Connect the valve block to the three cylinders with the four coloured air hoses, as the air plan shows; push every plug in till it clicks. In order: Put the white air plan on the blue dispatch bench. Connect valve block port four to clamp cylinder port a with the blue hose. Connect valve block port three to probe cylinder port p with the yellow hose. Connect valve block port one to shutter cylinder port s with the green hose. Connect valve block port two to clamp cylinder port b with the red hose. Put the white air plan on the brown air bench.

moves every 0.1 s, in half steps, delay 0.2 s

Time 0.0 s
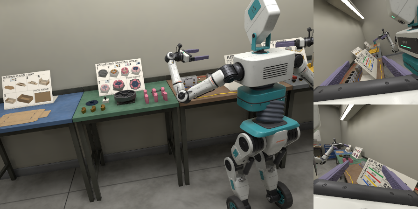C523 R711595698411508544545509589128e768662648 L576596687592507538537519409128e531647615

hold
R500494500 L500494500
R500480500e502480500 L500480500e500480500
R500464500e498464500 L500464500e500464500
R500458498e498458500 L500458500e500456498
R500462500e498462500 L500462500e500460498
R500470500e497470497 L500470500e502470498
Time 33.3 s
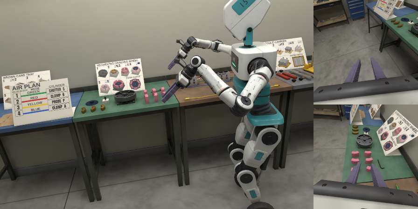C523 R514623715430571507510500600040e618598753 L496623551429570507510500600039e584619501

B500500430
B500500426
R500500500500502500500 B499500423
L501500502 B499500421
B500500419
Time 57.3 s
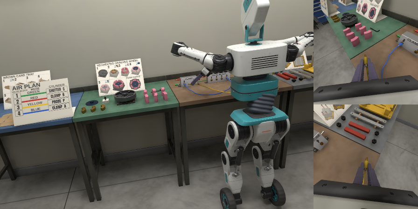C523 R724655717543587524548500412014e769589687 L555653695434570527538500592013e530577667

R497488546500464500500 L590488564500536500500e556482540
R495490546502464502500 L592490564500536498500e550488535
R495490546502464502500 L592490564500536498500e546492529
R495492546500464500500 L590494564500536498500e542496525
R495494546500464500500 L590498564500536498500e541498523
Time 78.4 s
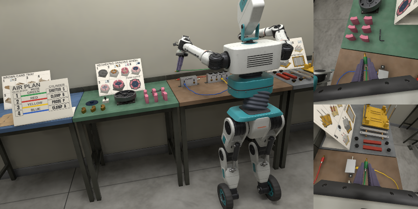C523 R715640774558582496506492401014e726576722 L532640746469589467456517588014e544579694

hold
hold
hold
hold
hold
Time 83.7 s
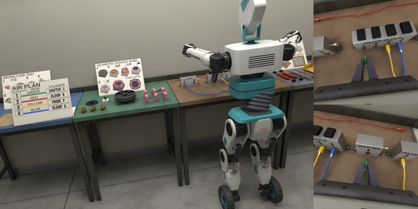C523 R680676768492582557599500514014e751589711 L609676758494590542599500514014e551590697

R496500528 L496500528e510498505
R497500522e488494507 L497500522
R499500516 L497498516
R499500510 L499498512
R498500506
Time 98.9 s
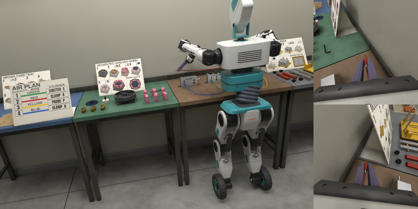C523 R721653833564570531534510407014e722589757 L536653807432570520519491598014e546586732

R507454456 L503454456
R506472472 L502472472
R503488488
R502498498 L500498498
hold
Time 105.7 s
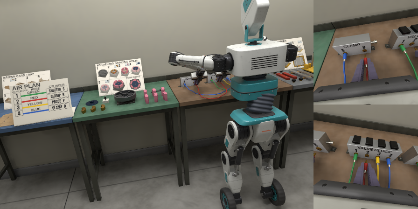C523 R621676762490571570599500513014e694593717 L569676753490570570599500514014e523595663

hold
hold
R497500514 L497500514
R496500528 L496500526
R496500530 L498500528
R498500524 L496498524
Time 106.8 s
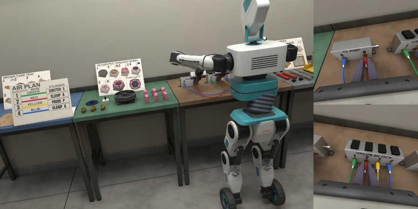C523 R620675768490571570599500514014e694594717 L568676759490571570599500514014e525595666

hold
R497500508 L499500510
R497500512 L497500514
R497500518 L497500522
R497500522 L496500526
R496502524 L496500530e507494511
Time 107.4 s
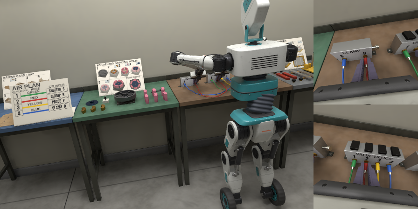C523 R620675769491571570599500513014e693595717 L568676760490571570599500514014e526595667

R496502526 L496498528e509492511
Re496498500 L497498522e506498506
hold
hold
hold
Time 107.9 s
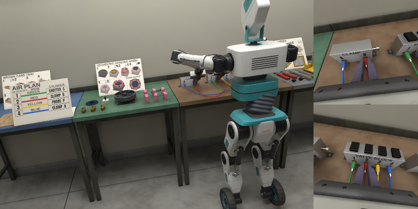C523 R620675771491571569599500514014e693595717 L567676762490572569599500515014e527594669

R499500508 L499498510
R500500498 L500500498
R500500496 L500500496
hold
hold
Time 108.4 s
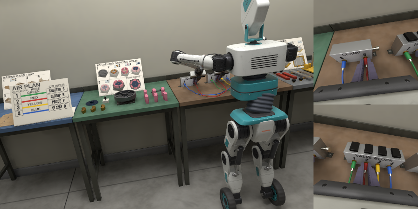C523 R620675771490571570599500514014e693594717 L567676762490571570599500514014e526594668

R500500498500500500515 L500500498500502500514
R500500498500500500514
hold
hold
L500498498
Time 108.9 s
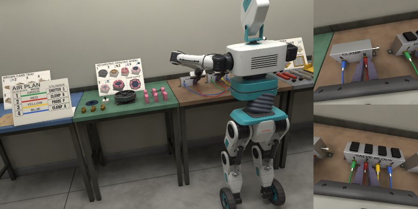C523 R620676771490571570599500514026e693594717 L567676762490570571599500514014e526594667

hold
hold
hold
R500488494 L500496500
R503472490 L500490498
R505450484 L501480492
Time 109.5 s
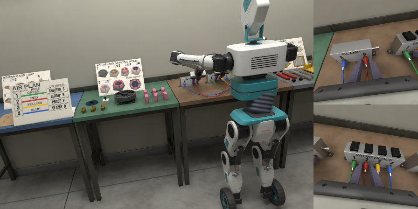C523 R620675770490571570599500514028e693594717 L567676761490570570599500513028e526594667

R511436479500500500504 L501472488
R537436486 L503464486
R564446496498500500503e564452496 L501456484e493474485
R584454508 L497452484
R595460513500500498504 L491450485498498500503
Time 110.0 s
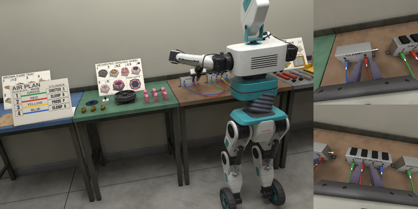C523 R625661766490570570599500514028e700585717 L568668759491570571599500513028e524592664

R599462513500500498500 L481450489
R599462513500500500503e598472475 L473448490500500500505
R599462513e596474466 L467448490
R597462513e595482460 L467448490500498500500
R599464513e593488454 L465448490
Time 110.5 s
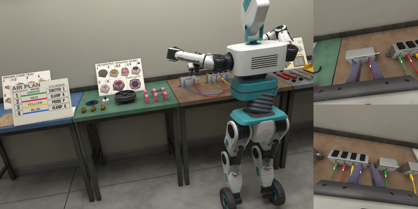C523 R652649769489570570599500515034e726576713 L563654755490570570599500514033e521585656

R599462515498500498503 L465448490500498500504
R597460515 L466448492
R599462513500500500500 L466448492e492486467
R599462513 L464448492
R597462513500500500503e566510436 L466450492498498502503
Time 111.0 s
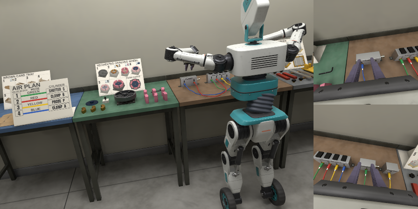C523 R679638773489571570599500515037e752574699 L554640752490570570599499515037e517583646

R593462512 L472460492
R587466512 L478468495500500500500
R565474510 L484478497
R542484507500500498500 L490486499
R520494503
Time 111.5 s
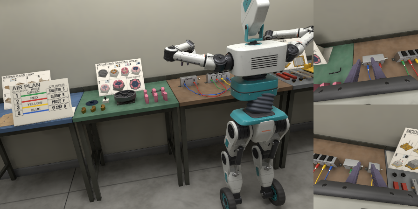C523 R704629776489571570599501516040e770578683 L546628750489571570599500516040e515581639

hold
hold
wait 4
L502500500
hold
hold
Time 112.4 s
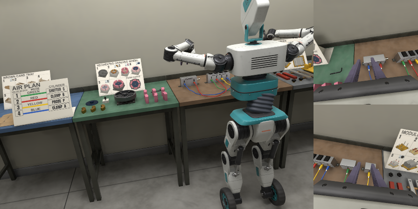C523 R708627776489571570599500516040e772580680 L545627750489571570599500516040e515581638

hold
B501500502
B501500506
B500500513
B500500520
R498498500 L498500498 B500500527
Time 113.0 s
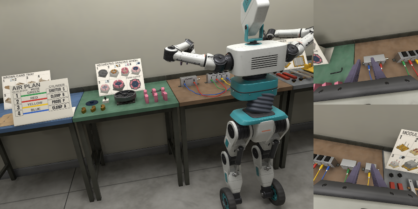C523 R707627777488571570599500517040e771580681 L544627750488571570599500516040e515581637

B500500533
L498500498 B500500540
R498500500 L498500498 B501500546
L498500500500498500500 B501500551
B501500556
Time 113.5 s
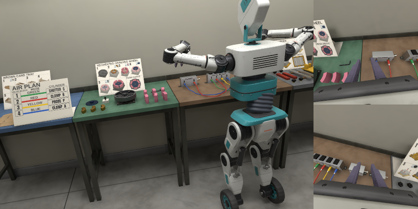C523 R686627783480571568596500529040e761580699 L528627734479571568596500529040e513581617

B500500562
L499500497 B500500566
R498498499 B501500570
B501500574
B501500577
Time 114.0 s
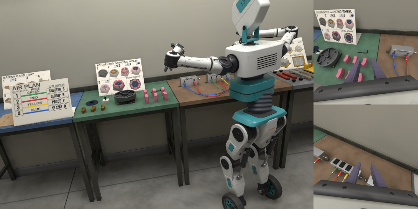C523 R651627787466571562588500548040e744580718 L507627707466571562587500549040e516581592

B501500579
R499500497500498500500 B501500580
B500500582
R500500500 B500500583
B501500583
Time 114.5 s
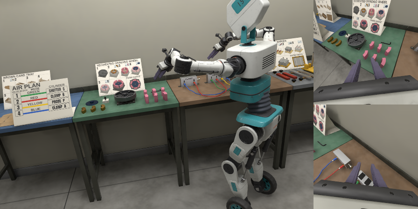C523 R601627781449571549569500572040e710579742 L487627662449571549569500572040e530581554

B501500583
L500500500 B501500582
B501500580
B501500578
B501500575
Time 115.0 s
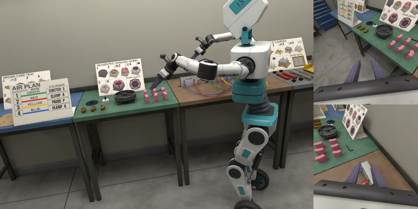C523 R552627757436571530543500590040e668579755 L482627608436571530543500590040e556581520

B501500572
B500501568
B500501564
L500500500 B501500559
R500500502 B501499554
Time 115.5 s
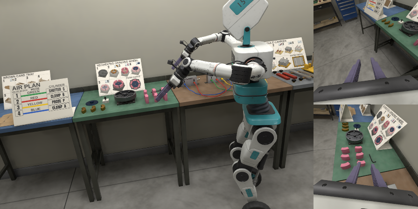C523 R517627724430571511516500599040e629579755 L491627562430571511516500599040e588581498

R501500504 L498500502 B500500549
B500500544
L500500500 B500500537
B501500530
R500502502 B501500524
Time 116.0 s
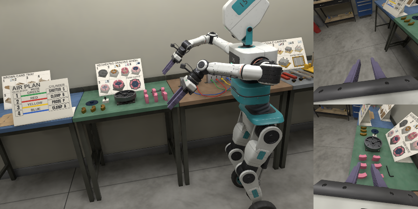C523 R499627696430571497495500600040e602580748 L506627531429571497496500600040e613581488

L500500502 B500500518
R502500502500502500500 L500500502 B500500510
hold
R500500502 B505500500
B512500500
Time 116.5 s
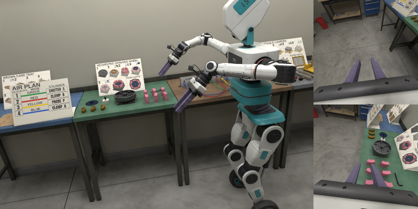C523 R493627683430571492488499599040e592580744 L514627520430571491487500599040e624581486

B520500501
B528500501
B536500500
B543500500
B549500500
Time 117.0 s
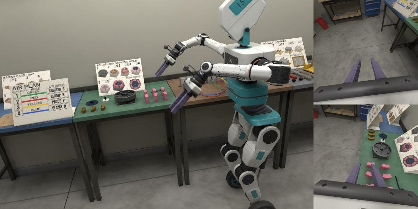C523 R485627682430571492488500599040e584580743 L506627519430571491487500599040e616581485

B554500500
B559500500
B563500500
B566500500
B568500500
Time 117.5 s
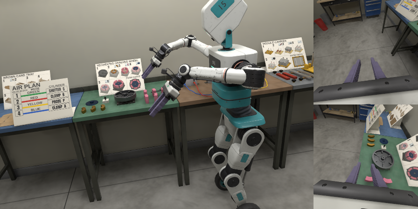C523 R457627679430571492488500599040e556580739 L478627515430571491487500599040e588581481

B569500500
B569500500
B569500501
B568500501
B565500500
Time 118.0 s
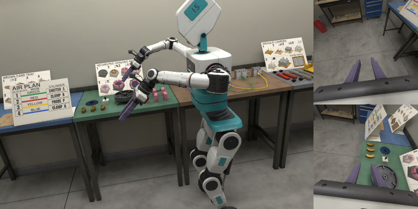C523 R420627674430571492488500599040e519580735 L441627511430571491487500599040e551581476

B561500500
B557500500
B553500500
B547500500
B540500500
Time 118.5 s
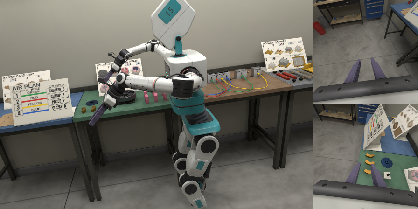C523 R385627669430571492488500599040e483580730 L406627506430571491487500599040e516581472

B533500500
B526500500
B519500500
B511500500
hold
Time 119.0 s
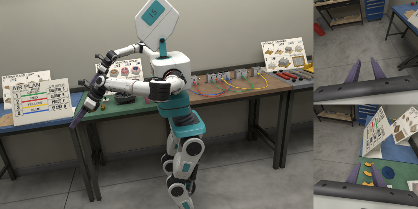C523 R364627667430571492488500599040e463580727 L385627503430571491487500599040e495581469

hold
R490498506496500502500 B500500500
R474498513490500502503
R449498526484500503500
R431492536476502505505
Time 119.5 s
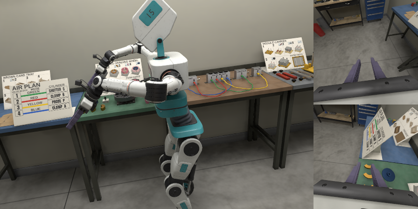C523 R361627667430570491488501599040e460580727 L383627503430571491487500599040e493581469

R421492541472502505500
R414492545470502507500
R412490547470502509500
R412490549470502509505
R416490545472502507500
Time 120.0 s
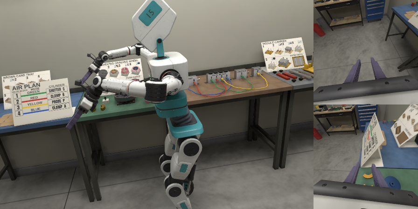C523 R342626676427564476489522597045e458584727 L382627503430571491487500599040e493581469

R423490541474502507500
R443492530482502507500
R465496519488500504500
R484498505494500502500
R494500502
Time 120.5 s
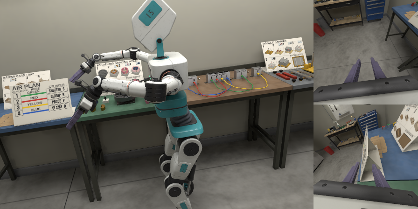C523 R321623688423552463488545589050e448590721 L382627503430571491487500599040e493581469

hold
hold
R491510484500494500500
R477520469500488500496
R465530463500490500500
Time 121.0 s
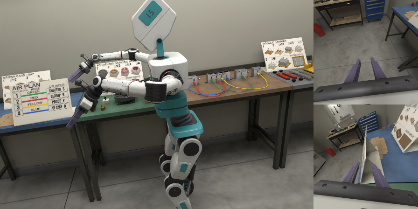C523 R319623689423551461487547587050e446591720 L382627503430571491487500599040e493581469

R461532465500494500491
R461530471
R463524477
R472518485500500502500
R484512491
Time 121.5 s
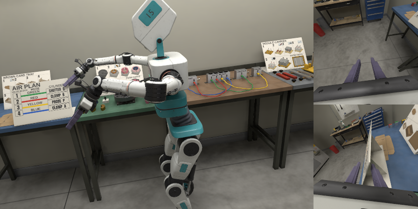C523 R309631680426551456481547586041e435596708 L382627503430571491487500599040e493581469

R492504496
hold
hold
R500502502500500500460
R500500502
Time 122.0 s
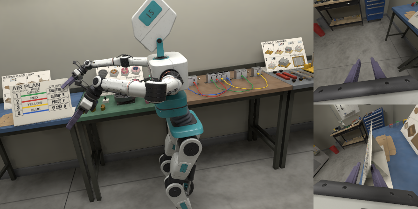C523 R306633678426550456481547586041e431598702 L382627503430571491487500599040e493581469

hold
hold
hold
R500500500502500500500
hold
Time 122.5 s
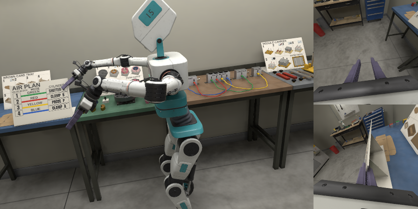C523 R306633678426550455481548586003e431598702 L382627503430571491487500599040e493581469

hold
hold
hold
R500484500
R500466500
R498434500
